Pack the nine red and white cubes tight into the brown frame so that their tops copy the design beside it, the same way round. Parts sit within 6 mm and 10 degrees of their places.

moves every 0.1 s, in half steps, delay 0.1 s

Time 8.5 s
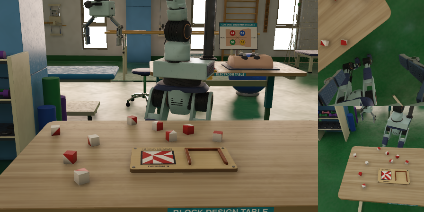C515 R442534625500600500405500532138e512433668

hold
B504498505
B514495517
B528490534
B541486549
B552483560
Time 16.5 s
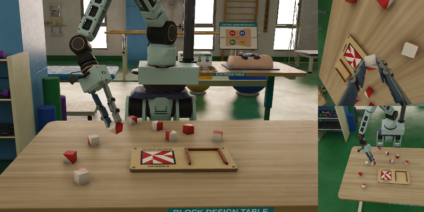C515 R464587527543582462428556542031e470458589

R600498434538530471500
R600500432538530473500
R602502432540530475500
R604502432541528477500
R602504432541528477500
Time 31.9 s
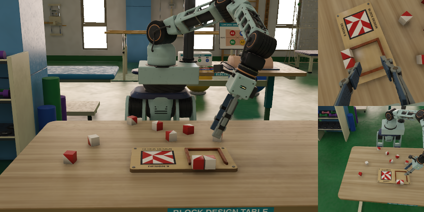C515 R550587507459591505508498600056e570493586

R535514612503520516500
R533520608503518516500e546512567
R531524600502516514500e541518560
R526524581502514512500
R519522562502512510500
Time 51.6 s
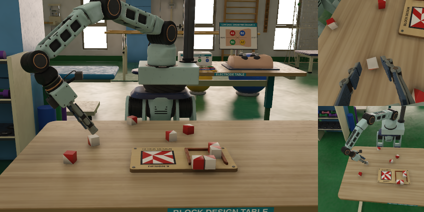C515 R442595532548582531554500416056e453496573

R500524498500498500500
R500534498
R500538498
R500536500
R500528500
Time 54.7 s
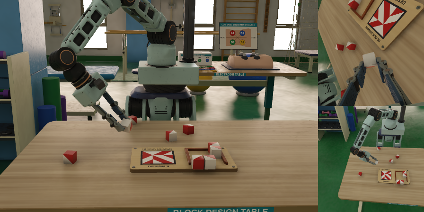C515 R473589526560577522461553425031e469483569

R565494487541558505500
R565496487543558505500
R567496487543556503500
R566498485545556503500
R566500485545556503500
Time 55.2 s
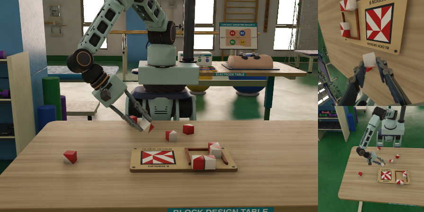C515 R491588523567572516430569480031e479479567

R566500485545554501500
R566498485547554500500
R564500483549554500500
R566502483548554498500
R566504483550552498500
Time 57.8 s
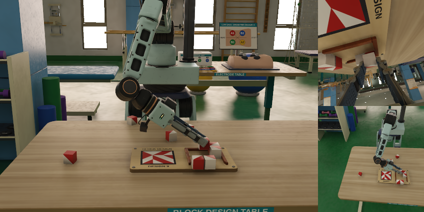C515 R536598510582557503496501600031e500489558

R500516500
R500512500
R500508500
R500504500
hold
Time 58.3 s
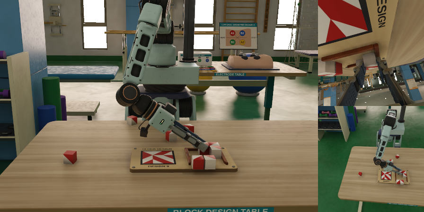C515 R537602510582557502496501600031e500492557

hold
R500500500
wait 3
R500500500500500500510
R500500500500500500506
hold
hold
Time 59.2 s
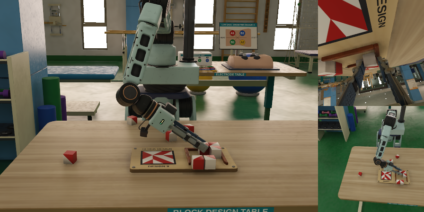C515 R537602510582557502496501600037e500492557

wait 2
R500490500
R500476500
R500460500
R499450504498498502500
R496452527495496509500
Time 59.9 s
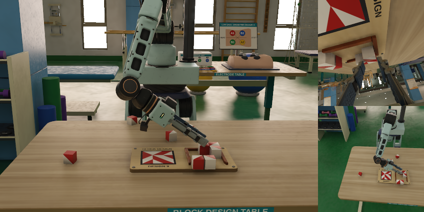C515 R537596510582557502496501600037e500488559

R495462556493494517519
R493474580487488533500
R492482595483484545500
R491490601482480550500e572398587
R491496601484478551500
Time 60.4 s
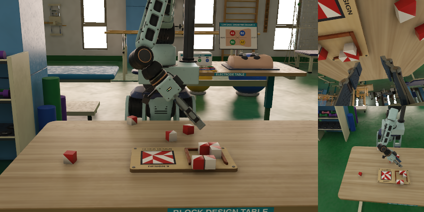C515 R535588529563578501486510598056e509464572

R491504601488476551500
R493508601491476552500
R494512594492476550500
R496516586494476546500
R496520570496480539500
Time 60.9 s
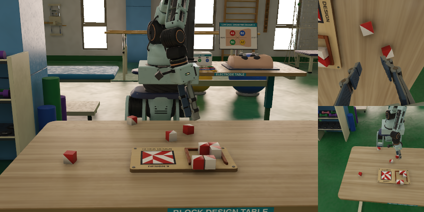C515 R533589556522598500460509591056e526446597

R497520553499486531500
R498518535500490522500
R497514521500492514500
R500508510
R501502504500500502500
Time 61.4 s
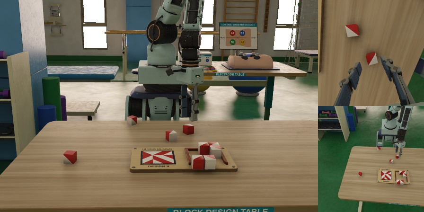C515 R532594567500600500449500586056e538445606

hold
hold
R500512500
R498526500
R498536500
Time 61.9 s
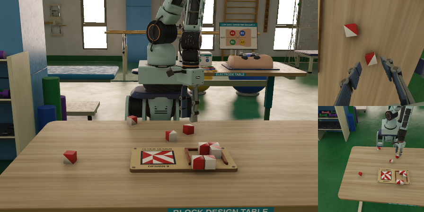C515 R532595567500600500449500586056e539446605

R500540500
R500536502
R500528502
R500520500
R500510498
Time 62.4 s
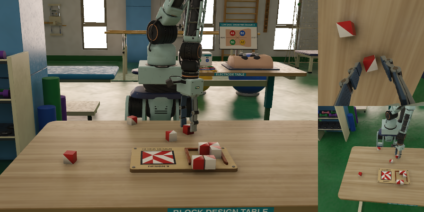C515 R532605567500600500449500586056e539451596

hold
hold
hold
R500500502500500500464
hold
R500500500
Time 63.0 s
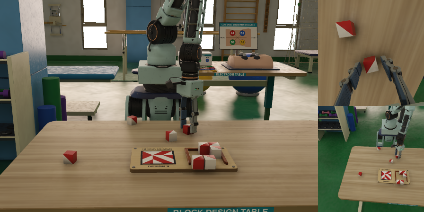C515 R532605567500600500449500586055e538452594

hold
hold
hold
hold
hold
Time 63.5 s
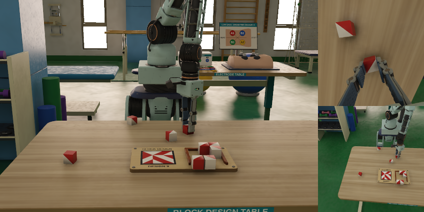C515 R532605567500600500449500586031e538452594

R500488500
R499470496500502500500
R501450480500506500500
R501438455500512500500
R500442419500520502500
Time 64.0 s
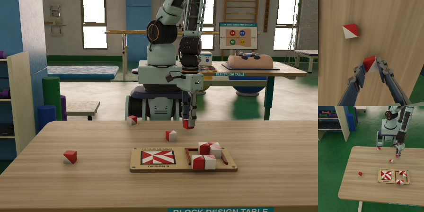C515 R532598564500600500452500588031e539449600

R499452389500528502500e533522492
R499472372500530502500e534542464
R500486366498532500500e529554444
R500498370498530500500e522560435
R500506378498528500500e515564435
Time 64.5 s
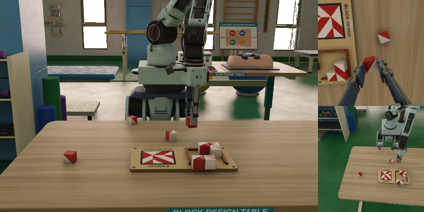C515 R532588533499600501477499597031e547456596

R499512397496524499500e508560442
R500516417496520499500
R499514443496514499500
R500512465498508498500
R499506484
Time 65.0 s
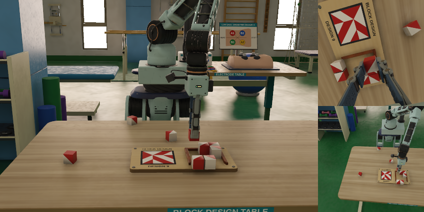C515 R531591512499600501494499600031e549471581

R501502496
hold
hold
hold
R498504500500502502500
R496508503
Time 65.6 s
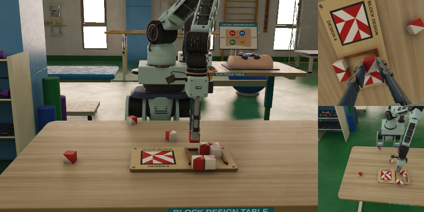C515 R532592510500600500496500600031e549472580

R498516502500500500500
R500524500
R502528500
R504526499
R502524500
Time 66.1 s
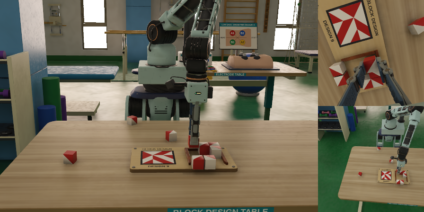C515 R531597510499600500496500600031e549475578

R502520500
R500516500
R498512500
R498508500
hold
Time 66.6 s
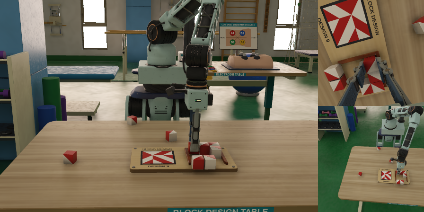C515 R532602510499600500496500600031e549477577

hold
R500500500500500500510
R500500500500500500506
hold
hold
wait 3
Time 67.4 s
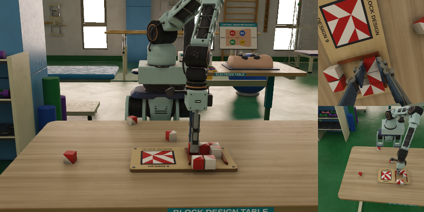C515 R531602510499600500496500600036e549478576

hold
R500486500
R500472500
R500458500
R499450504
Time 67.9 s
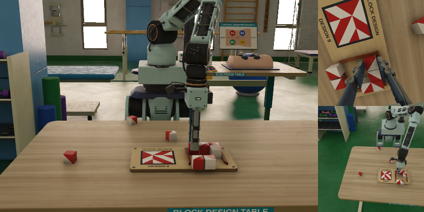C515 R531599510499600500496500600037e549476577

R488448526500494500500
R476456553500486500519
R463474581502478500500
R454490601502474500500
R453504605502472500500e471446542
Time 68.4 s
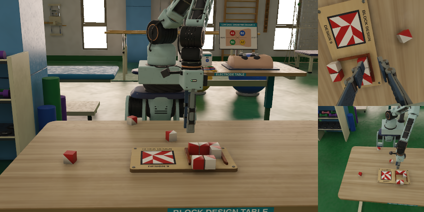C515 R527588521499600500486500599043e546463586

R456514599502472500500
R463520581502476502500
R472522560502482502500
R483520541502488502500
R488516524500492500500
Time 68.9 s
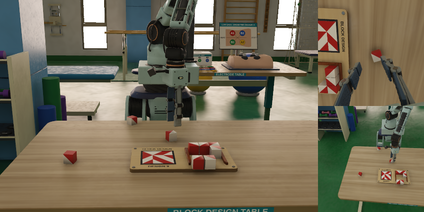C515 R516592544500600500464500593056e537452594

R494508511
R498502502502500500500
hold
hold
R500512502
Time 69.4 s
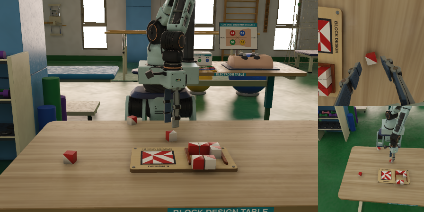C515 R515594547500600500461500592056e535451593

R500526502
R500538500
R500540498
R500536500
R500530500
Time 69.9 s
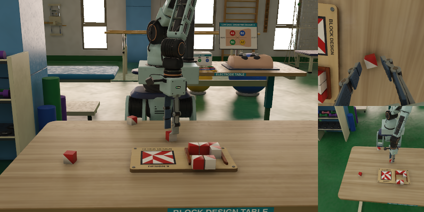C515 R515601548500600500461500592056e535455588

R500520500
R500510500
hold
hold
R500500500500500500464
hold
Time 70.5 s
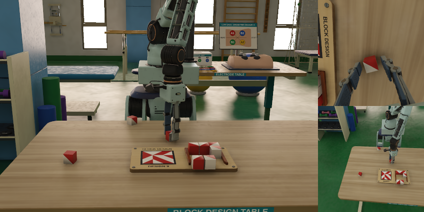C515 R515605548500600500461500592056e534458584

hold
hold
hold
hold
hold
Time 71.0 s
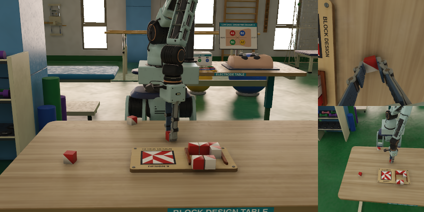C515 R515606548500600500461500592031e534458584

hold
R500486500
R501470496500498500500
R511452484500488500500
R524440463500476500500
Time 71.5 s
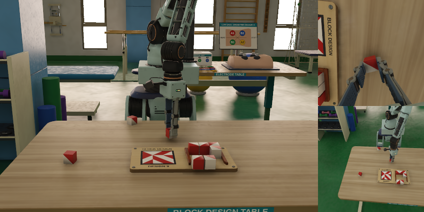C515 R515601547500600500459500591031e535456587

R541444440500460502500
R553454418500446502500
R557472407500438500500
R561482404498438500500e513532469
R561492404498438500500e514540463
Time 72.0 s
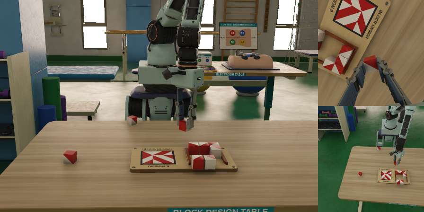C515 R526589530499600500427499569031e538456589

R563498404498438500500e511548456
R561506404498440498500e504554453
R556510411498444498500
R548512423498452498500
R537514441498462498500
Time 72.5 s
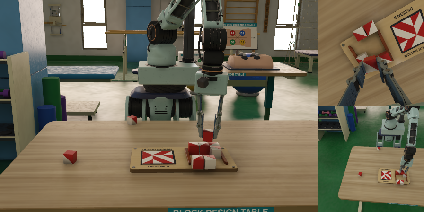C515 R543590503499600500401499514031e541470577

R526512461498474498500
R516510475498484500500
R508506488500492500500
hold
hold
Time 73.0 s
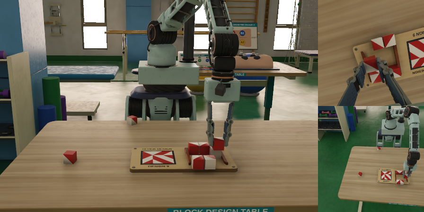C515 R548592495499600499400499496031e541479571

hold
hold
R500504498
R499508496
R500516498
R500522500
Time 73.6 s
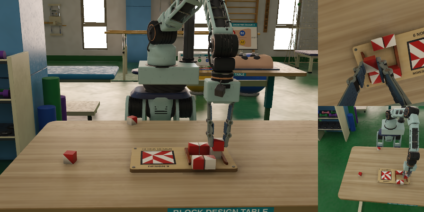C515 R548593494499600499400499496031e541479571

R500526500
R500528500
R500526500
R502520500
R502516502
